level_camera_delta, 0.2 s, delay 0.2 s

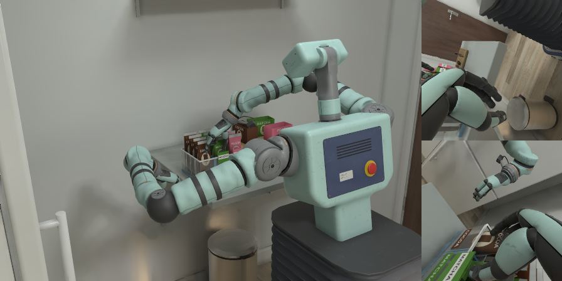R 4 567 1521, -13 97 22, -87 0 -49, 38, tips 13 5 104, 13 74 105, 5 37 62. L -157 681 1389, -2 93 36, -96 8 -27, 13, tips 12 -27 104, 21 -53 105, 5 -52 105. Base. Camera 701, -1 33 94, 100 2 0

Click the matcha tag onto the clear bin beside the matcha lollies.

R498501498500500500499t499500500i500500500m500500499 L500500500500500500501t500500500i500500500m500500500 B500500500
